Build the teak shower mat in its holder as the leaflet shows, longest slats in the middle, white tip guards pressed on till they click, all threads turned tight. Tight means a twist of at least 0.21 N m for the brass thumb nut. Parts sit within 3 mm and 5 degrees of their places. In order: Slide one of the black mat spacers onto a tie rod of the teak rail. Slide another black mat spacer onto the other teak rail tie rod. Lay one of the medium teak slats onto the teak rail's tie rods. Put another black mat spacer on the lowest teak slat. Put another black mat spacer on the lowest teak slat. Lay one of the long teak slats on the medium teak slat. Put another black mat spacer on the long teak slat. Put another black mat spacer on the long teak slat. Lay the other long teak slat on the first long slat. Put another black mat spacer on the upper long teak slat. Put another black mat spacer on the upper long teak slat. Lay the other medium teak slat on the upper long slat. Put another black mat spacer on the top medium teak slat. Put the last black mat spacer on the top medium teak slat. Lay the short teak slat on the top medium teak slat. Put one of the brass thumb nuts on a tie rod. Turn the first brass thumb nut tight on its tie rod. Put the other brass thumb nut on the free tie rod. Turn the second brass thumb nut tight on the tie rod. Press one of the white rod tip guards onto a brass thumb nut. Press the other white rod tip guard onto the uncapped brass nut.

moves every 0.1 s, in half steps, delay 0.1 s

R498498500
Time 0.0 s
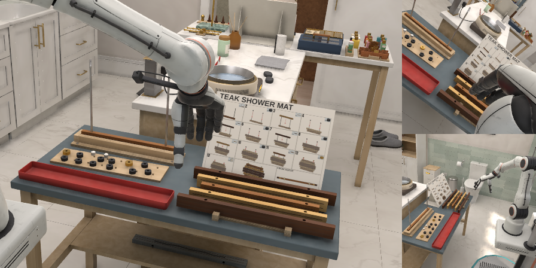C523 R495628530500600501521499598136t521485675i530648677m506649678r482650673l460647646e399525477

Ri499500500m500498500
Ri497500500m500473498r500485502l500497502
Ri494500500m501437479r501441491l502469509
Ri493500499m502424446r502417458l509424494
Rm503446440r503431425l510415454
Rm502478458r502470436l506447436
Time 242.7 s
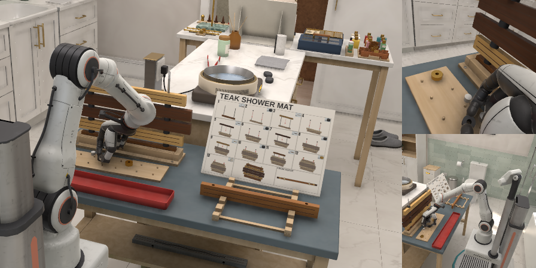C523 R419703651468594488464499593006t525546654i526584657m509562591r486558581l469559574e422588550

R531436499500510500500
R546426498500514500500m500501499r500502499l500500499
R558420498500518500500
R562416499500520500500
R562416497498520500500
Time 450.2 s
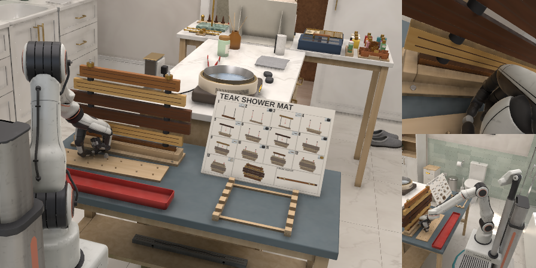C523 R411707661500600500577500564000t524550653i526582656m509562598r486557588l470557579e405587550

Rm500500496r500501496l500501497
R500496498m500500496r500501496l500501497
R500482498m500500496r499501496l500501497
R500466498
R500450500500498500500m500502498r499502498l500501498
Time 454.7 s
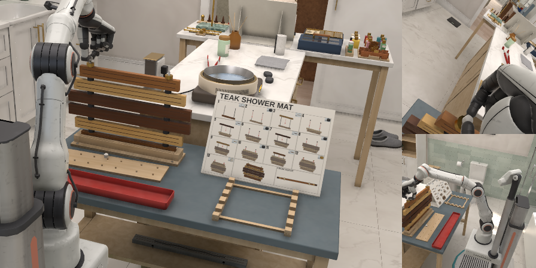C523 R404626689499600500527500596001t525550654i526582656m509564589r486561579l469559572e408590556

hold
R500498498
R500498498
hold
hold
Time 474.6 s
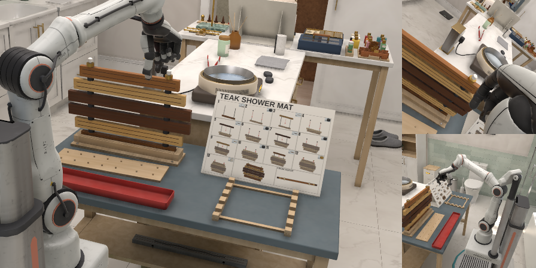C523 R465614627500600501527499596038t522526666i522608667m509562605r486557594l470555585e405583514

hold
hold
hold
hold
hold
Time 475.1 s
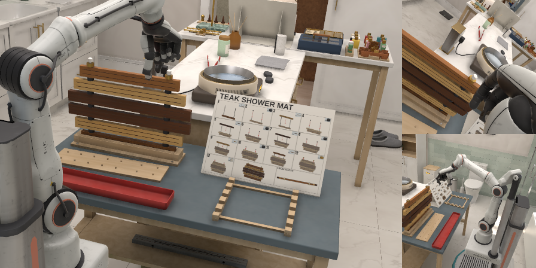C523 R465614627500600501527499596038t522526666i522608667m509562605r486557594l470555585e405583514

done
